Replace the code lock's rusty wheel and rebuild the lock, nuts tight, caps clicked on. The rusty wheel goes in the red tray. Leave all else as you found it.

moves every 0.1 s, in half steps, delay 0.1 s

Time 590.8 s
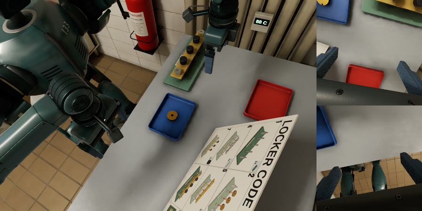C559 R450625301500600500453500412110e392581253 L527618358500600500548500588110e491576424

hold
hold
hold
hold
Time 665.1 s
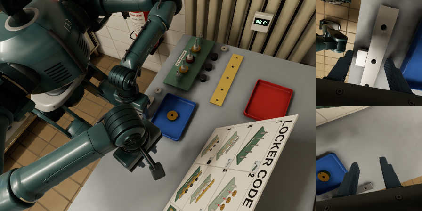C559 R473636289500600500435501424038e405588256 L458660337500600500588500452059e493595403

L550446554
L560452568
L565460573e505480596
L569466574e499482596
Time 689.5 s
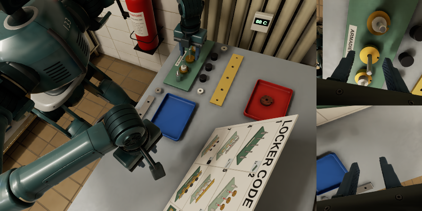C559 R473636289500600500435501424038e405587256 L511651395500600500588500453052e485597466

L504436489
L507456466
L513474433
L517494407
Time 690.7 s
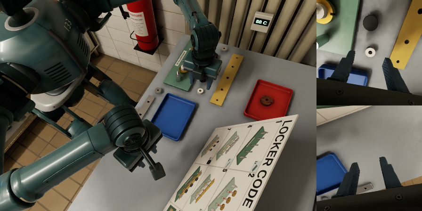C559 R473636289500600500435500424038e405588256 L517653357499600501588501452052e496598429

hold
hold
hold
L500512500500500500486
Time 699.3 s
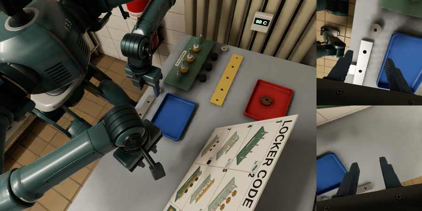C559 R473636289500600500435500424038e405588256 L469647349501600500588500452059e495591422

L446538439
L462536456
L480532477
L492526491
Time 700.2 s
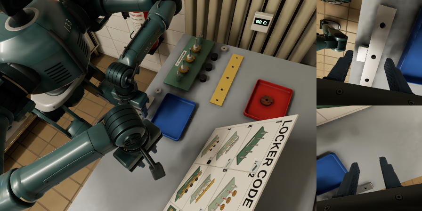C559 R473636289500600500435501424038e405588256 L458658337500600500588500452059e493596403

L500512500
L500520500
L498520499
L498516499
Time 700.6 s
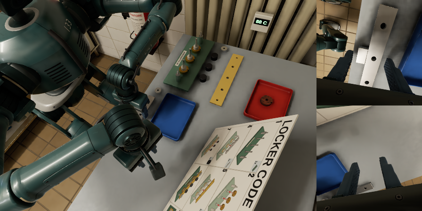C559 R473636289500600500435501424038e405588256 L458660337500600500588500452059e493597403

hold
L500502500
hold
hold
L500500500500500500460
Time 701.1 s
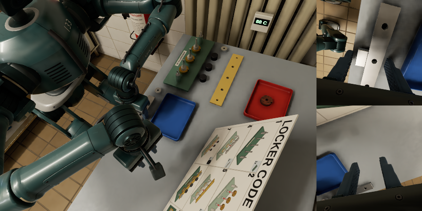C559 R473636289500600500435501424038e405588256 L458662336500600500588500452059e493598403

L500500500500500500460
L500500500500500500460
L500500500500500500460
L500500500500500500490
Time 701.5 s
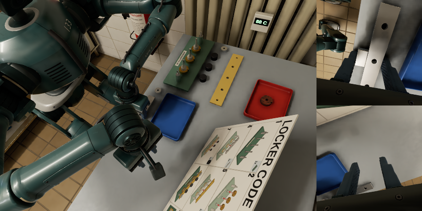C559 R473636289500600500435501424038e405588256 L458662336500600500588500452046e493598403

L500500500500500500490
L500492500500500500490
L501470503
L511444512
L528426530e507458544
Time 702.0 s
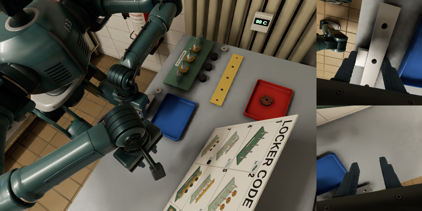C559 R473636289500600500435501424038e405588256 L459657338500600500588500452046e493595404

L545424550e510460568
L556434566e510472587
L564448575e506480599
L569458579e501486603
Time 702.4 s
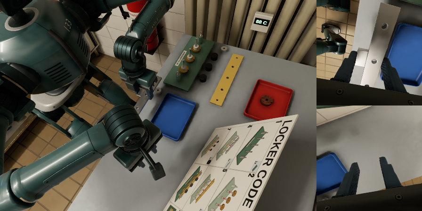C559 R473636289500600500435501424038e405588256 L469644349500600499588500452046e495590417

L569466581e494494597
L570472583e488498597
L570476583
L572482584
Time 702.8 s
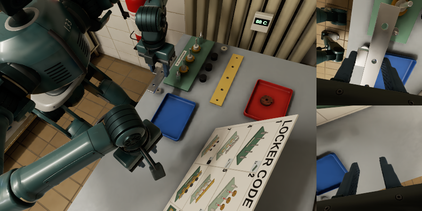C559 R473636289500600500435501424038e405588256 L484637367500600500588500452046e494588439

L572486582
L572492584
L569498581500500500500
L561508572
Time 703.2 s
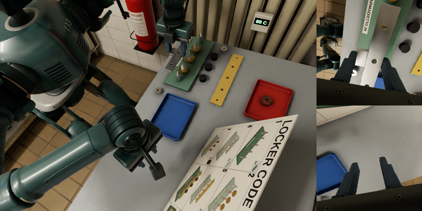C559 R473636289500600500435501424038e405588256 L499635385500600500588500452046e489591457

L551516558e478510541
L529522533e486504525
L513520512
L503510503
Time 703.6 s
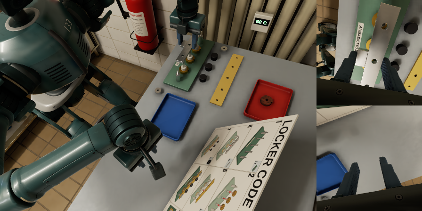C559 R473636289500600500435501424038e405588256 L508639396500600500588500452046e484594466

hold
hold
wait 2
L498500499
L498502499500498500500
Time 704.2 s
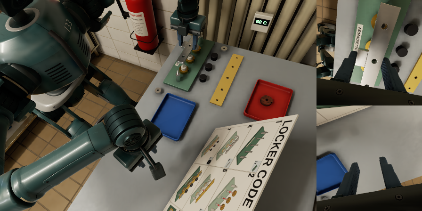C559 R473636289500600500435501424038e405588256 L509640396500600500588500452046e484595466

L498506499
L498508499
L500508500
L500508500
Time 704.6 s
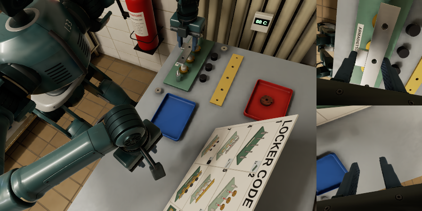C559 R473636289500600500435501424038e405588256 L508642396500600500588500453046e484595467

L500512500
L500516500
L500512500
L498508499
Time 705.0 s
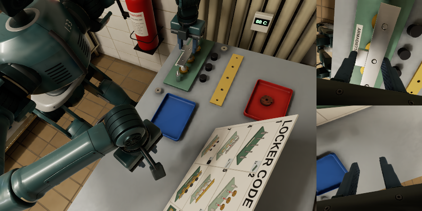C559 R473636289500600500435500424038e405588256 L509645396500600500588500452046e484596467

L498508499
L499510502
L499510502
L498508499
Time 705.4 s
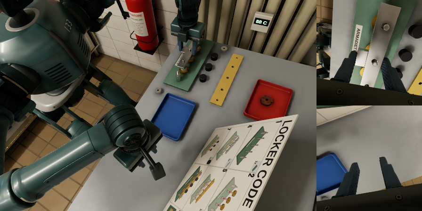C559 R473636289500600500435501424038e405588256 L509647396500600500588500452046e484597467

L498508499
L498510499
L499510502
L499508502
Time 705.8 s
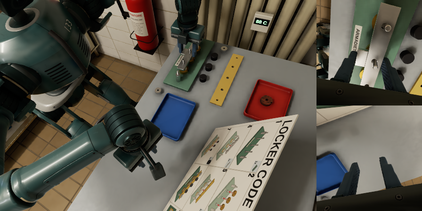C559 R473636289500600500435500424038e405588256 L508649396500600500588500452046e484598467

L497508501
L498510499
hold
hold
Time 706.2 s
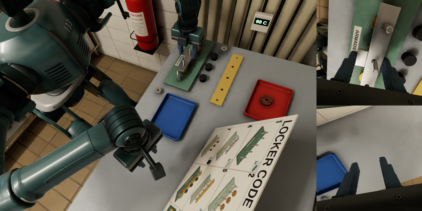C559 R473636289500600500435501424038e405588256 L508652396500600500588500452046e484599467

hold
L499500502500500500513
hold
hold
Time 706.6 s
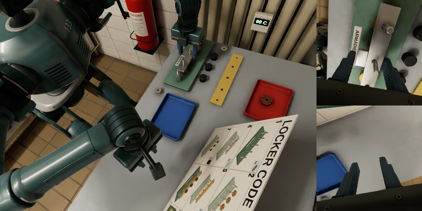C559 R473636289500600500435501424038e405588256 L508652396500600500588500452055e484599467

hold
L500490500
L500472500
L501454498
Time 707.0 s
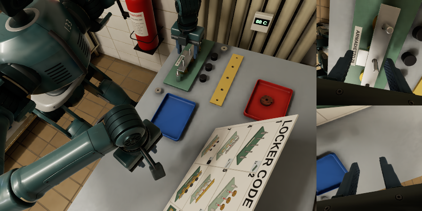C559 R473636289500600500435501424038e405588256 L508650396500600500588500452059e484599467

L501440498
L513440492
L538458474e517476468
L560482458
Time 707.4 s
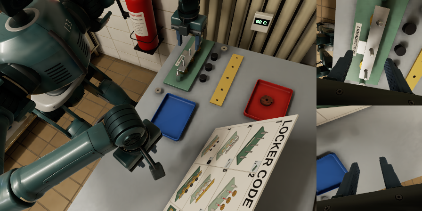C559 R473636289500600500435501424038e405588256 L510638395500600500588500452059e485595466

L573504448
L581522444
L583534445
L580542448
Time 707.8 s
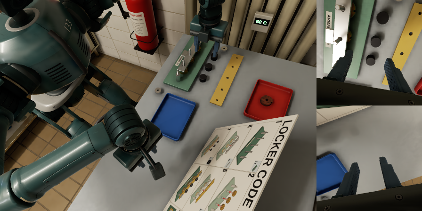C559 R473636289500600500435500424038e405588256 L529641382499600500588501452059e493594447

L575550448e519514422
L567556454
L551558464
L535554477
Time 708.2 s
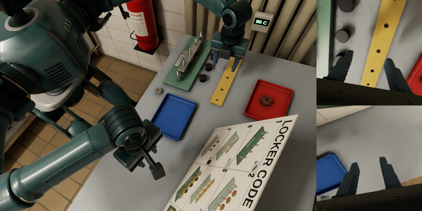C559 R473636289500600500435500424038e405588256 L541650373499600500588501452059e496597434

L518542489
L505528497
L500514500
hold
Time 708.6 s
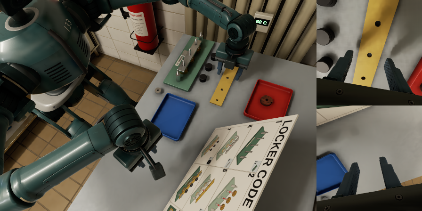C559 R473636289500600500435500424038e405588256 L544658371499600500588501452059e496601428

hold
L500516500
L500528500
L500522500
